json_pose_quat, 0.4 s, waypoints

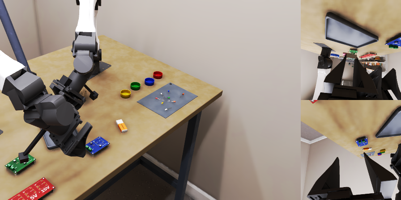R 408 -186 943, 26 65 -71, -93 36 -1, 71. L 261 -83 923, -13 -74 -66, 98 -19 2, 24. Camera 912 -683 1600, -40 72 -57, 85 52 7
{"right": {"position": [0.408, -0.186, 0.943], "rotation": [0.316, -0.525, 0.761, 0.212], "gripper": 0.071}, "left": {"position": [0.261, -0.083, 0.923], "rotation": [0.271, 0.705, 0.576, -0.312], "gripper": 0.024}}

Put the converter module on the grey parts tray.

{"right": {"position": [0.411, -0.197, 0.950], "rotation": [0.317, -0.518, 0.767, 0.208], "gripper": 0.075}, "left": {"position": [0.246, -0.100, 0.914], "rotation": [0.262, 0.708, 0.580, -0.306], "gripper": 0.014}}
